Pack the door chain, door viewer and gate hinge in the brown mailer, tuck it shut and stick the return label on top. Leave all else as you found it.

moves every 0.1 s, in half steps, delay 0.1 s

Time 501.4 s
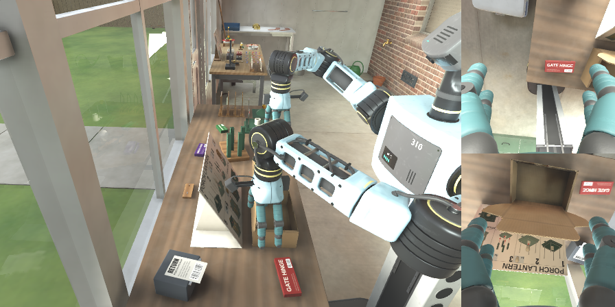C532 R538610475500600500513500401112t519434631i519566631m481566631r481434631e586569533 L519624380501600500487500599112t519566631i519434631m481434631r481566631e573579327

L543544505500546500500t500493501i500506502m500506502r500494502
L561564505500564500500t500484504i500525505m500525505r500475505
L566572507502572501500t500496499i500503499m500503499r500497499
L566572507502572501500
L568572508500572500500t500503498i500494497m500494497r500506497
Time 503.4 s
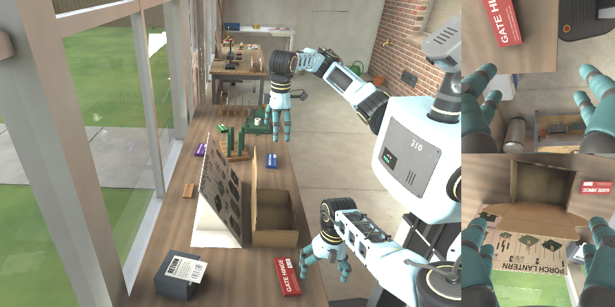C532 R538610475500600500513500401112t519434631i519566631m481566631r481434631e586569533 L566678386500600500599500486093t519554631i519446631m481446631r481554631e582602315

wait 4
R503498499
L503498497
hold
hold
hold
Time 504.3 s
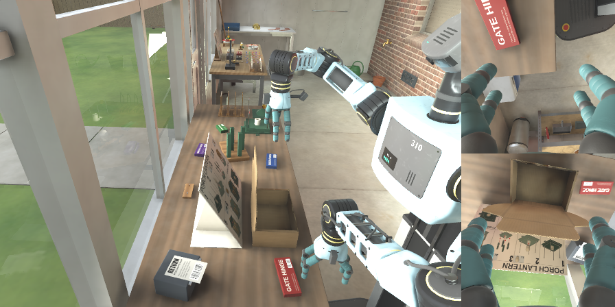C532 R538610475500600500513500401112t519434631i519566631m481566631r481434631e586569533 L566678386500600500599500485093t519554631i519446631m481446631r481554631e582602314

hold
B500498500
B499493500
L502500501 B499488500
B499483500
B498478500
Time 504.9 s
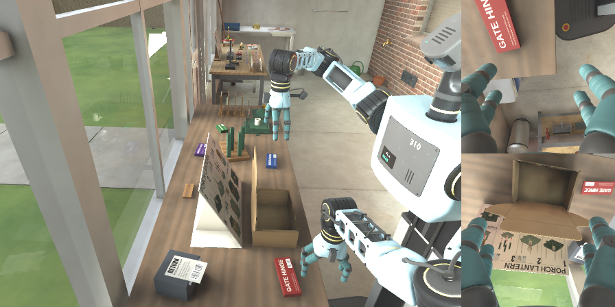C532 R538610478500600500513500401112t519434631i519566631m481566631r481434631e586569536 L566678389500600500599500485093t519554631i519446631m481446631r481554631e582602317

B498473500
B497468500
B497464501
B496459501
B497455500
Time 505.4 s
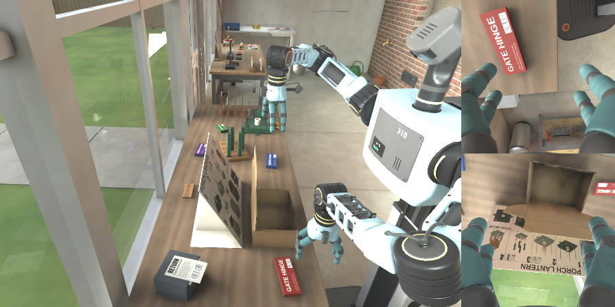C532 R537610494500600500513500401112t519434631i519566631m481566631r481434631e585569550 L565678405500600500599500486093t519554631i519446631m481446631r481554631e581602331

B496451500
B496448500
B495445501
B495442501
B495439501
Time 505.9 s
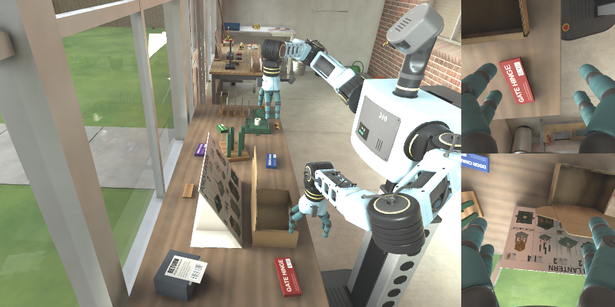C532 R535610524500600500513500401112t519434631i519566631m481566631r481434631e583569582 L564678435500600500599500486093t519554631i519446631m481446631r481554631e580602363

B495436500
B495434500
B495433500
B494431501
B494430501
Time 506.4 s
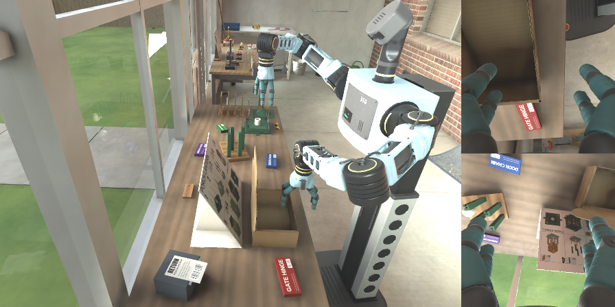C532 R533610555500600500513500401112t519434631i519566631m481566631r481434631e582569609 L562678466500600500599500486093t519554631i519446631m481446631r481554631e579602390

B494430501
B494430500
B494429500
B494429500
B495431501
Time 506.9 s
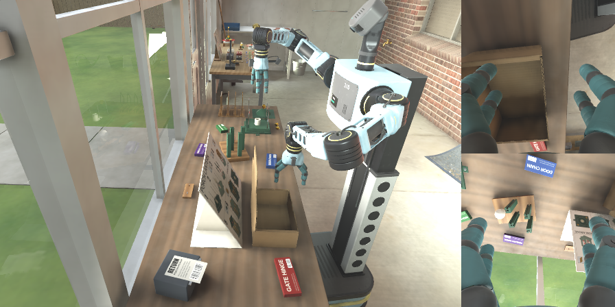C532 R532610591500600500513500401112t519434631i519566631m481566631r481434631e580569646 L561678502500600500599500486093t519554631i519446631m481446631r481554631e577602427

B495432501
B495434501
B494435500
B495438500
B495440500
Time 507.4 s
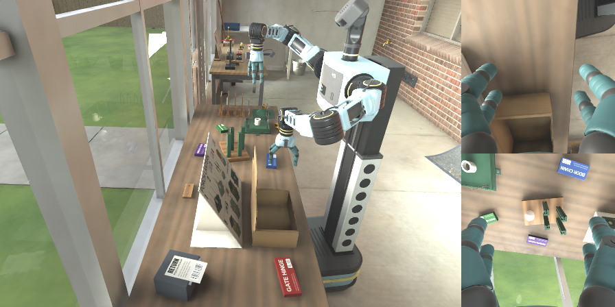C532 R530610629500600500514500401112t519434631i519566631m481566631r481434631e577569687 L559678540500600500599500486093t519554631i519446631m481446631r481554631e575602468

B495444501
B495447501
B496450500
B496453500
B497458500
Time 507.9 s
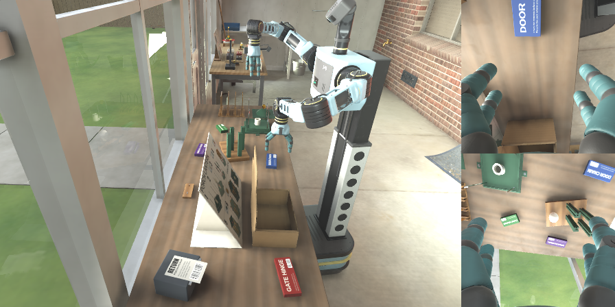C532 R528610654500600500514500401112t519434631i519566631m481566631r481434631e576569709 L558678565500600500599500486093t519554631i519446631m481446631r481554631e574602491

B497462501
B497467500
B497471500
B498476500
B499481501
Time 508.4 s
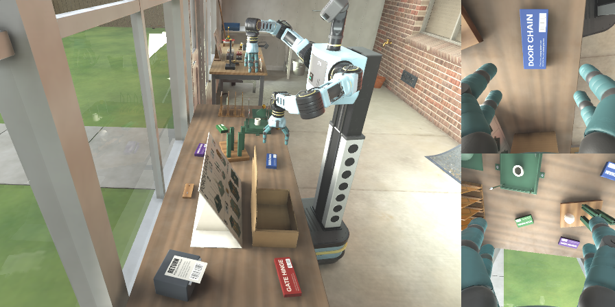C532 R527610673500600500514500401112t519434631i519566631m481566631r481434631e575569731 L557678584500600500599500487093t519554631i519446631m481446631r481554631e573602512

B499486500
B499491500
hold
hold
hold
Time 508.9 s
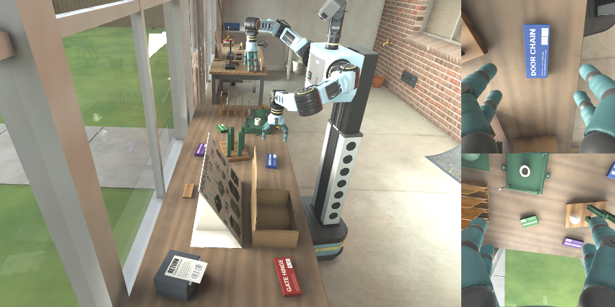C532 R527610677500600500514500401112t519434631i519566631m481566631r481434631e574569735 L556678588500600500599500487093t519554631i519446631m481446631r481554631e573602516

hold
hold
hold
L500540500t500495500i500505500m500505500r500495500
L500582500
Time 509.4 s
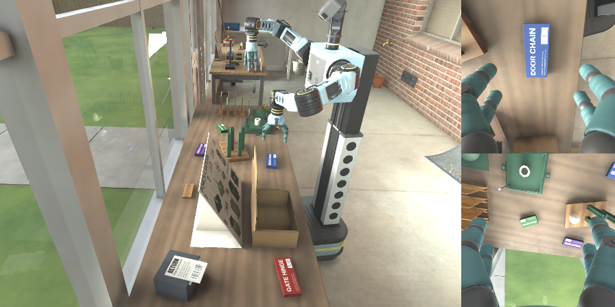C532 R527610677500600500514500401112t519434631i519566631m481566631r481434631e575569735 L556679588500600500599500487091t519553631i519446631m481446631r481554631e573602516

L498618499t500495500i500505500m500505500r500495500
L498626499t500495500i500505500m500505500r500495500
L500622500t500495500i500505500m500505500r500495500e496556531
L500612500t500495500i500506500m500506500r500494500e497550529
L503592499t500495500i500506500m500506500r500494500e498540525
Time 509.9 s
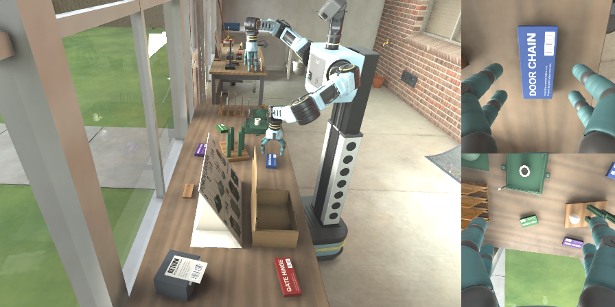C532 R527610677500600500514500401112t519434631i519566631m481566631r481434631e575569735 L556703588501600500599499487075t519545631i519454631m481454631r481546631e572614522

L503570499t500495500i500505500m500505500r500495500
L503542499t500495500i500505500m500505500r500495500
L503522499t500495500i500505500m500505500r500495500
Lt500495500i500505500m500505500r500495500
Lt500495500i500505500m500505500r500495500
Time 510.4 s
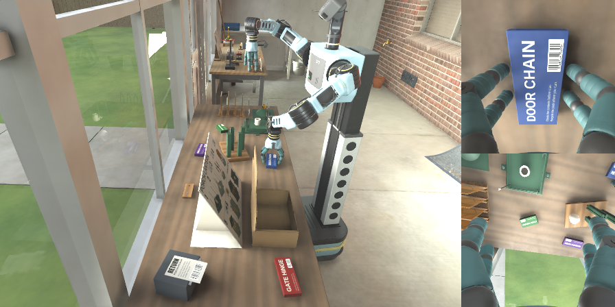C532 R527610677500600500514500401112t519434631i519566631m481566631r481434631e575569735 L556712588500600500599500487060t519537631i519461631m481461631r481539631e572618525

Lt500495500i500505500m500505500r500495500
Lt500495500i500505500m500505500r500495500
Lt500498500i500505500m500505500r500495500
Lt500501500i500500501m500500501r500495500
Lt500496499i500506499m500506499r500495499
Lt500491498i500513498m500512498r500488498
Lt500487498i500519496m500519496r500483497
hold
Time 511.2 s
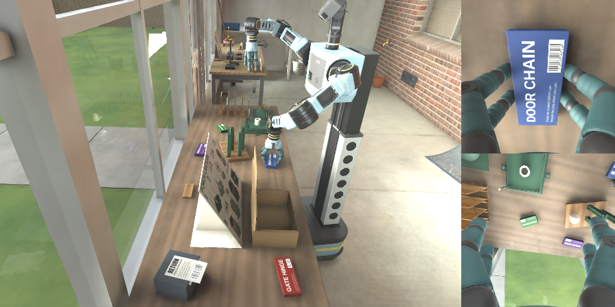C532 R527610677500600500514500401112t519434631i519566631m481566631r481434631e575569735 L556712588500600500599500487050t519533631i519466631m481466631r481533631e572618525

Lm500517497
L503496499
L501480498t500490498
L501460498
L501426498
L502398501
L503376499500498500500e498440473
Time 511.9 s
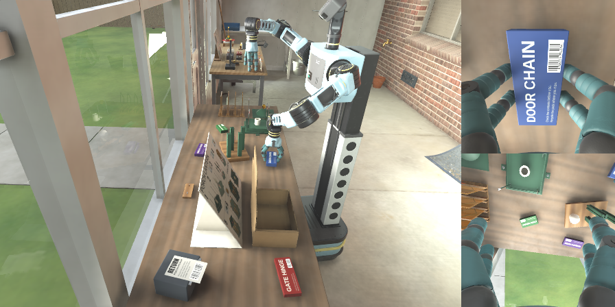C532 R527610677500600500514500401112t519434631i519566631m481566631r481434631e575569735 L556705588500600500599500487049t519532631i519467631m481467631r481532631e573614521

L503374499e499440476
L503406499e498452484
hold
L502480501
hold
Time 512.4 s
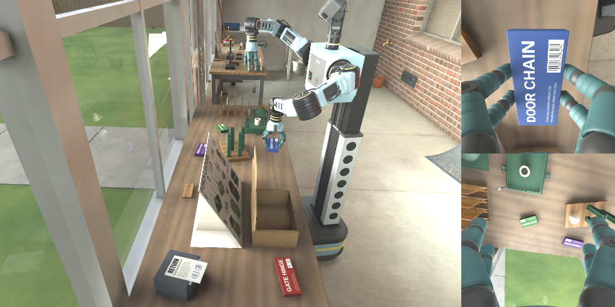C532 R527610677500600500514500401112t519434631i519566631m481566631r481434631e575569735 L556686588500600500599500488049t519532631i519467631m481467631r481532631e573606518

hold
L503498499
R493520501500510500500t500512500i500488500m500488500r500512500
R474558505500526500500
R457594506500544500500t500511500i500489500m500489500r500511500
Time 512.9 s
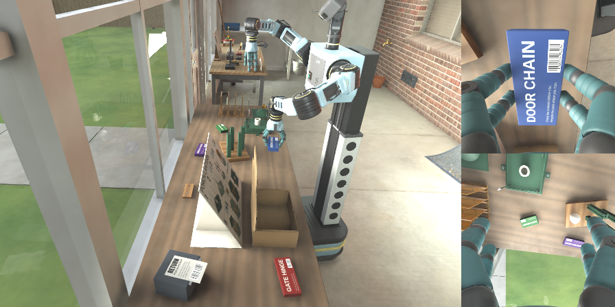C532 R526611677500600500511500401103t519441632i519560632m481560632r481440632e574569735 L556686588500600500599500487049t519532631i519467631m481467631r481532631e572606518

R445614508500554500500t500503501i500494501m500494501r500506501
R442622509500556500500t500516501i500475501m500475501r500525501e469518485
R442624511501558503500t500505500i500493501m500493501r500507501e466524484
R442624511501558503500t500514499i500479499m500479499r500521499e462532482
R442624511501558503500t500492499i500511498m500511498r500489498e457536478
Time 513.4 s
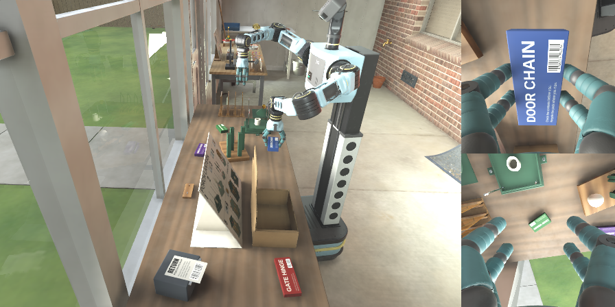C532 R515634679501600500475500403070t519455632i519541633m481541633r481459633e569573733 L556686588500600500599500487049t519532631i519467631m481467631r481532631e572606518

R442624511499558502500e455534473
R440624510501558503500t500490499e451542467
R441624508500558504500e451548465
R441626508500558504500
R442626509498558504500
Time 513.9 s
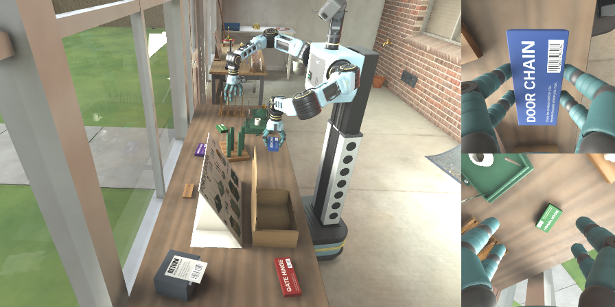C532 R501662681501600500436501423087t519448631i519551631m481551631r481449631e558583726 L556686588500600500599500487049t519532631i519467631m481467631r481532631e572605518

R442624511499558502500
R442624511501558503500
R440624510501558503500e451566428
R451604508500550504500
R470566505
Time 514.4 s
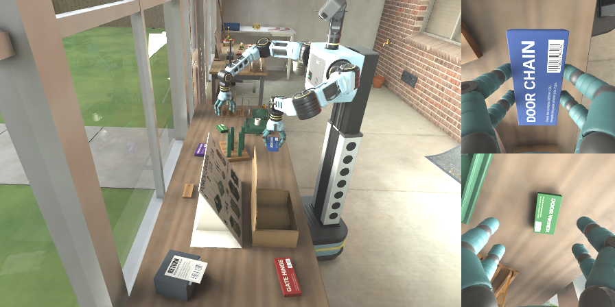C532 R489687683502600500411502454088t519448631i519551631m481551631r481449631e548595714 L556686588500600500599500487049t519532631i519467631m481467631r481532631e572606518

hold
R498506499
hold
hold
hold
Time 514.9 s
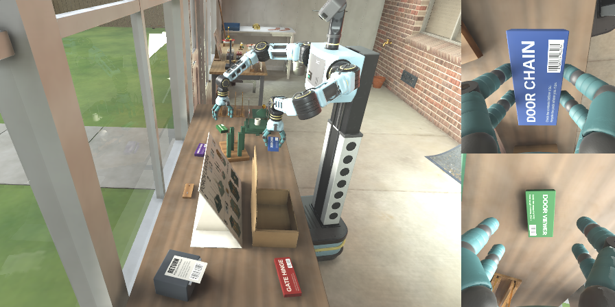C532 R487691684500600500408500460088t519448631i519551631m481551631r481449631e547597712 L556686588500600500599500487049t519532631i519467631m481467631r481532631e573606518

hold
hold
R503496499
hold
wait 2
R501536498t500505500i500495500m500495500r500505500
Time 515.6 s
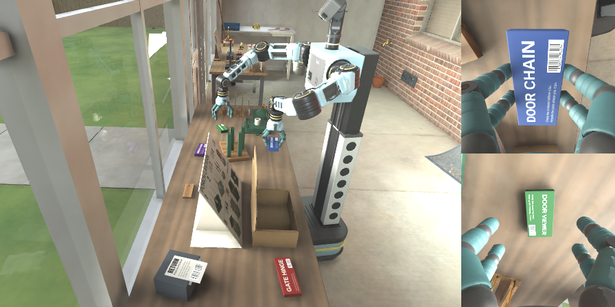C532 R487691683500600500408500460088t519448631i519551631m481551631r481449631e547597712 L556686588500600500599500487049t519532631i519467631m481467631r481532631e573606518

R500572496
R500598496t500505500
R499596497t500505500i500495500m500495500r500505500
R503582499t500505500i500495500m500495500r500505500
R503564499t500505500i500495500m500495500r500505500
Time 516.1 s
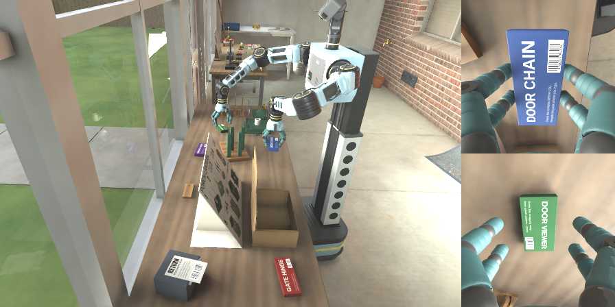C532 R486705683500600500408500460075t519455631i519546631m481546631r481454631e546608705 L555686588500600500599500487049t519532631i519467631m481467631r481532631e572606518

R504540500t500505500i500495500m500495500r500505500
Rt500505500i500495500m500495500r500505500
Rt500505500i500495500m500495500r500505500
Rt500505500i500495500m500495500r500505500
Rt500505500i500495500m500495500r500505500
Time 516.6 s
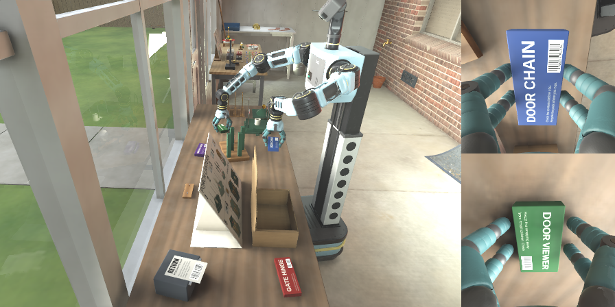C532 R487712683500600500408500460062t519462631i519540631m481540631r481461631e546612703 L556686588500600500599500487049t519532631i519467631m481467631r481532631e573606518

Rt500505500i500495500m500495500r500505500
Rt500505500i500495500m500495500r500505500
Rt500505500i500495500m500495500r500505500
Rt500505500i500495500m500495500r500505500
Rt500501500i500495500m500495500r500505500
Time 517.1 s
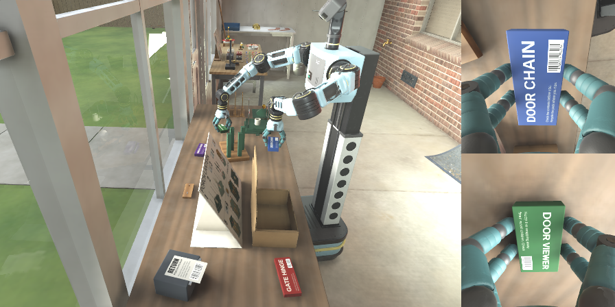C532 R487712683500600500408500460048t519469631i519533631m481533631r481467631e546612703 L556686588500600500599500488049t519532631i519467631m481467631r481532631e573606518

Ri500500499m500500499r500505500
Rt500502499i500497499m500497499r500503499
Rt500507498i500491498m500490498r500509498
Rt500511498i500483497m500483497r500515497
Rt500512498i500482496m500482496r500517496
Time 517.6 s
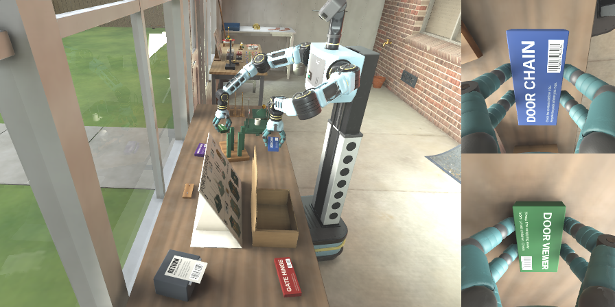C532 R487712683500600500408500460046t519470630i519532631m481532631r481470631e546612702 L556686588500600500599500487049t519532631i519467631m481467631r481532631e573606518

R503496499t500511498
R503482499
R503460499e495470513
R502424501e495444528
R503396499
R502374501
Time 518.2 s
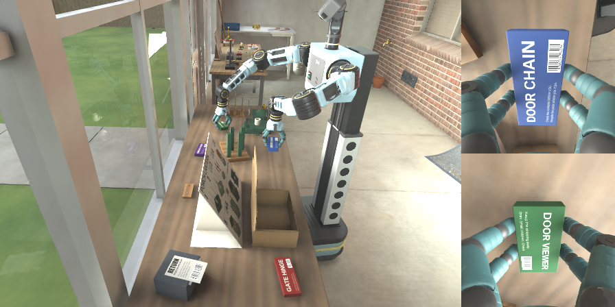C532 R486703683499600500408500460044t519471631i519531631m481531631r481471631e546605707 L556686588500600500599500487049t519532631i519467631m481467631r481532631e573606518

R504372500
R504404500
R503444499
hold
hold
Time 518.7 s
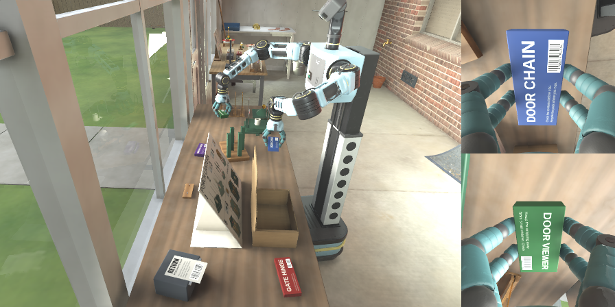C532 R487686683499600500408499460044t519471631i519531631m481531631r481471631e548595713 L556686588500600500599500488049t519532631i519467631m481467631r481532631e573606518

R503498499501500498500
hold
R504498500
hold
hold
R514460497
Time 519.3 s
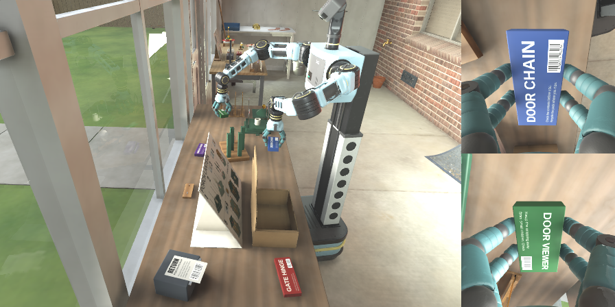C532 R487686683500600500408500460044t519471631i519531631m481531631r481471631e548595713 L556686588500600500599500487049t519532631i519467631m481467631r481532631e573606518

R525420493e517454528 Le501500498
R535388488e525438538
R544378488e533436541
R554384483
R567394478
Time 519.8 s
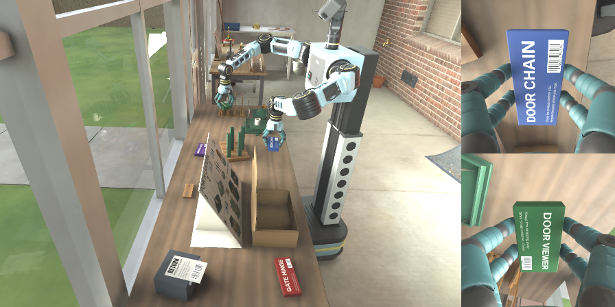C532 R492669681500600500408500460044t519471631i519531631m481531631r481471631e551587719 L556686588500600500599500488049t519532631i519467631m481467631r481532631e573606518

R587420473
R604444467
R618468464
R623484462e538494535
R626494460e534494529
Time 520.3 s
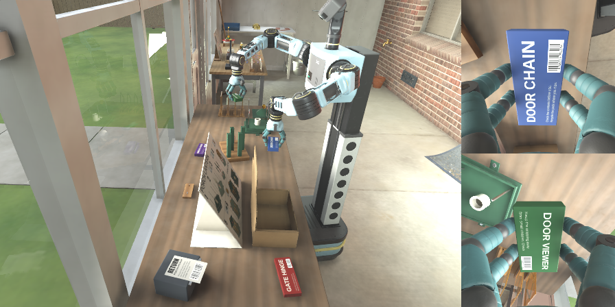C532 R513656675499600500408500460044t519471631i519531631m481531631r481471631e562581730 L556686588500600500599500488049t519532631i519467631m481467631r481532631e573606518

R620498460
R589498471
R552498484
hold
hold
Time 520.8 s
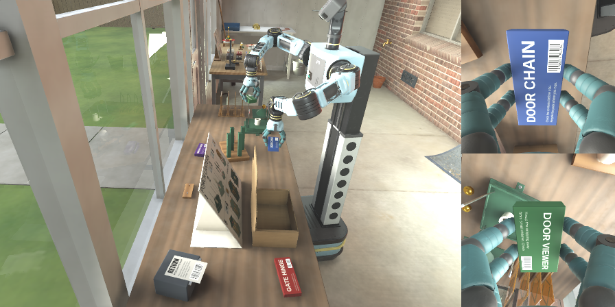C532 R528656669500600500408500460044t519471631i519531631m481531631r481471631e566581733 L556686588500600500599500487049t519532631i519467631m481467631r481532631e573606518

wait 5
R503500499
hold
hold
hold
hold
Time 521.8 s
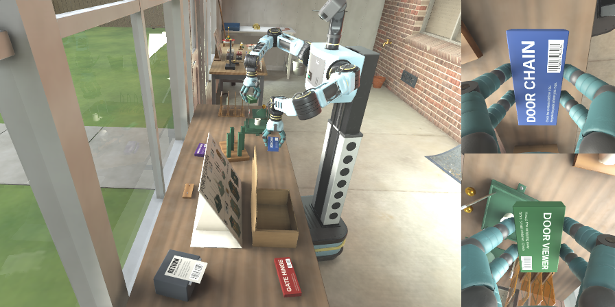C532 R529656669500600500408500460044t519471631i519531631m481531631r481471631e566581733 L556686588500600500599500487049t519532631i519467631m481467631r481532631e573606518

B499504500
B498510499
B497517497
B496524496
R505496493 B495531495
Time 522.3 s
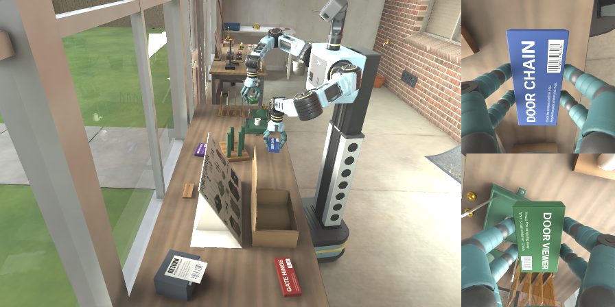C532 R530656666500600500408500460044t519471631i519531631m481531631r481471631e567581730 L557686584500600500599500487049t519532631i519467631m481467631r481532631e573606515

B494538494
B493544493
B492549493
B491554492
B491559491
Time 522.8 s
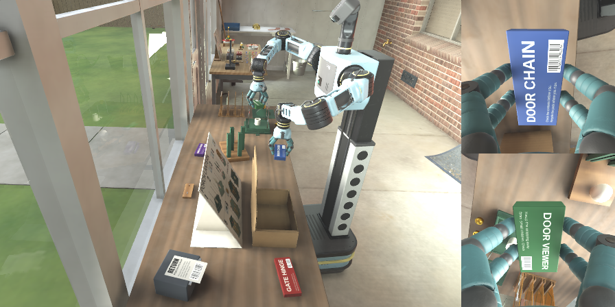C532 R538656647500600500407500463044t519471631i519531631m481531631r481471631e576581711 L562686565500600500599500485049t519532631i519467631m481467631r481532631e577606496

B490564491
B489568490
B489570490
B489572489
B489573489
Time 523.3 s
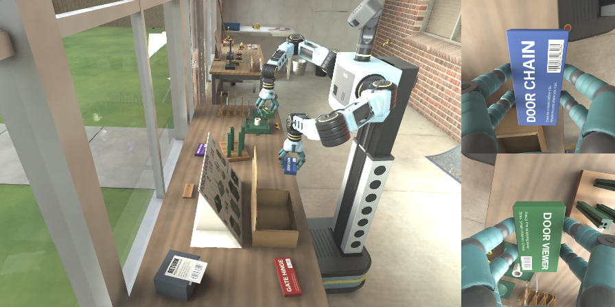C532 R549656616500600500406500466044t519471631i519531631m481531631r481471631e588581681 L570686534500600500598500481049t519532631i519467631m481467631r481532631e582606466

B488574489
B488574489
B488574489
B489573489
B489570489
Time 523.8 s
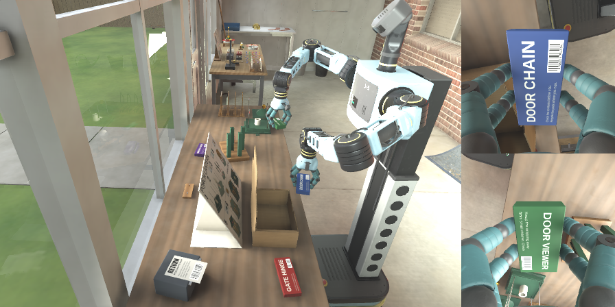C532 R559656583500600500405500470044t519471631i519531631m481531631r481471631e602581645 L578686499500600500597500477049t519532631i519467631m481467631r481532631e587606431

B489567490
B489564491
B490560491
B492555491
B493550492
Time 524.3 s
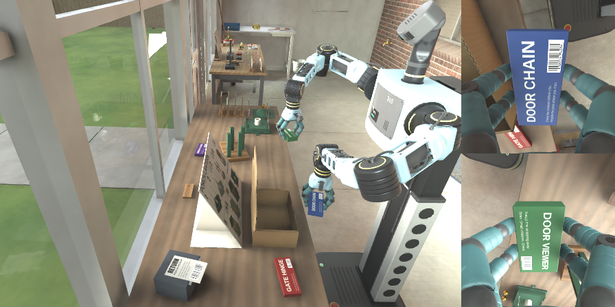C532 R568656552500600500404500473044t519471631i519531631m481531631r481471631e612581613 L583686468500600500597500474049t519532631i519467631m481467631r481532631e590606399

B493545494
B493538495
B495531495
B496525496
B497518497
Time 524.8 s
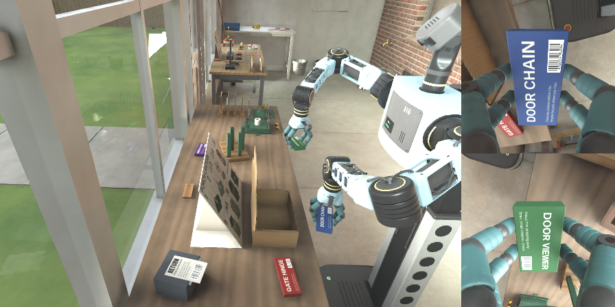C532 R572656534500600501403500475044t519471631i519531631m481531631r481471631e618581592 L586686449500600500596500472049t519532631i519467631m481467631r481532631e591606379

B498511499
hold
hold
hold
hold
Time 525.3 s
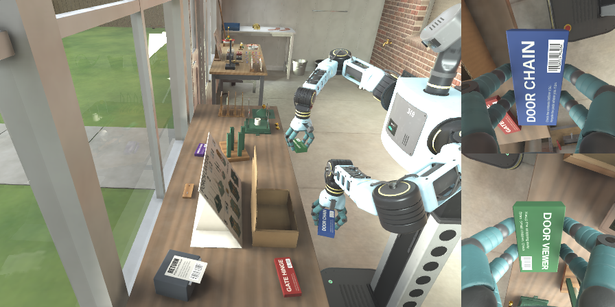C532 R573656531500600500403500475044t519471631i519531631m481531631r481471631e620581587 L586686446500600500596500472049t519532631i519467631m481467631r481532631e591606374

hold
hold
L466494521500492500500
L430492545500486500500
L399488567500480500500
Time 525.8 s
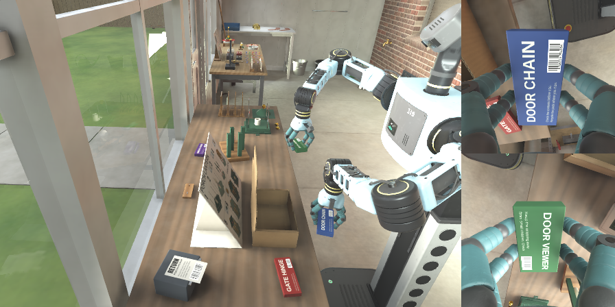C532 R573656530500600500403500475044t519471631i519531631m481531631r481471631e620581587 L584686447500600500596500473049t519532631i519467631m481467631r481532631e591606375

L390486574500478500500
L388486575501476503500
L388486573501476503500e471502594
L391486572501476503500e475500598
L396486570501478503500e482500598
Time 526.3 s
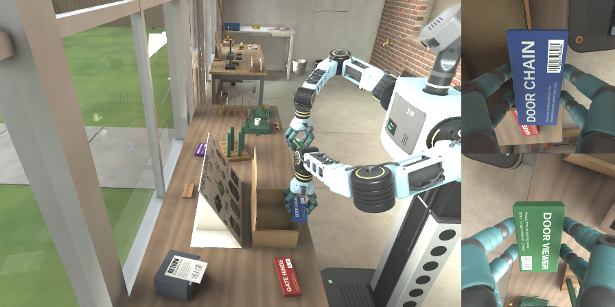C532 R573656531500600500403500475044t519471631i519531631m481531631r481471631e620581587 L561684462501600499599499489049t519532631i519467631m481467631r481532631e584607391

L425488552503484503500e488500573
L458492528
hold
hold
hold
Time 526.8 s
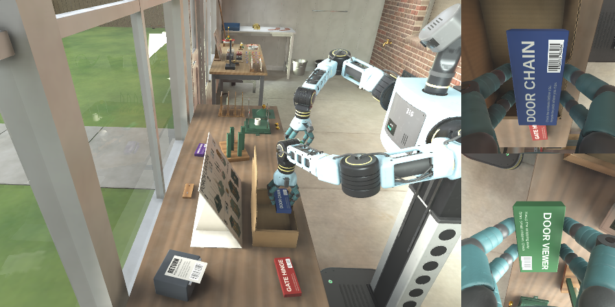C532 R573656531500600500403500475044t519471631i519531631m481531631r481471631e620581587 L549682470500600500600500497049t519532631i519467631m481467631r481532631e582607404

hold
L477524504
L457550506
L457582506
L473600502
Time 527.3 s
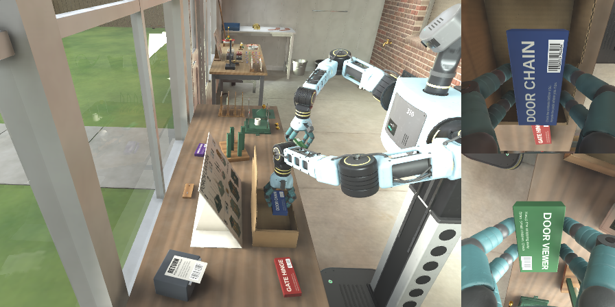C532 R573656531500600500403500475044t519471631i519531631m481531631r481471631e620581587 L545687471500600500600500497049t519532631i519467631m481467631r481532631e582609406

L492612499
L502612496
L503594497
L503568497
L503540499
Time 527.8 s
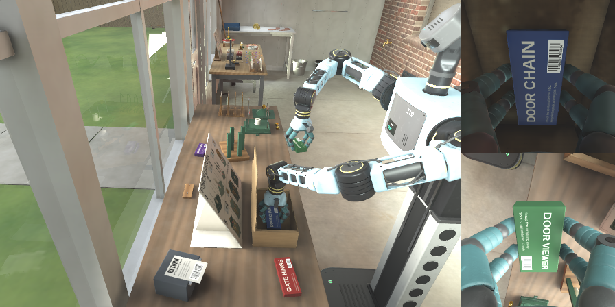C532 R573656531500600500403500475044t519471631i519531631m481531631r481471631e620581587 L543709471500600500600500497049t519532631i519467631m481467631r481532631e587622418

hold
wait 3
L503500497500500500500t500495500i500509499m500509499r500492499
L503498497t500501500i500501500m500501500r500501500
Lt500502500i500498500m500498500r500502500
Lt500504500i500496500m500496500r500504500
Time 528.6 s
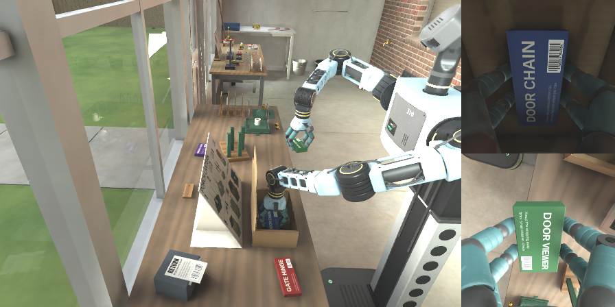C532 R573656531500600500403500475044t519471631i519531631m481531631r481471631e620581587 L543712472500600500600500497052t519533631i519466631m481466631r481534631e588623419

Lt500508500i500491500m500491500r500508500
Lt500508500r500508500
Lt500505500i500496500m500495500r500505500
Lm500499500
hold
